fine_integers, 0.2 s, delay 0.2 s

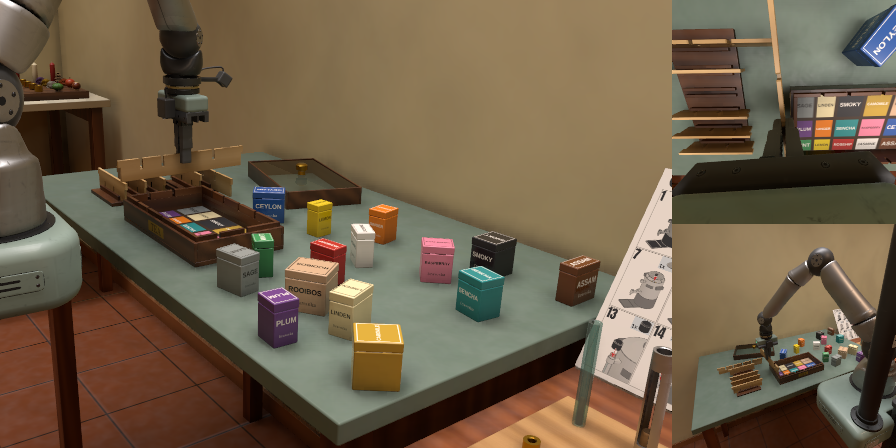R 445 311 107, 0 1 -100, 10 -100 -1, 4. Base. Camera -101 -936 411, 56 77 -31, 81 -58 4
44467,31066,10744,-31323,-1553,-8,389,0,0,0

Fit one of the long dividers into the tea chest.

43189,23983,10722,-29756,10078,64,8,-1,-13,2
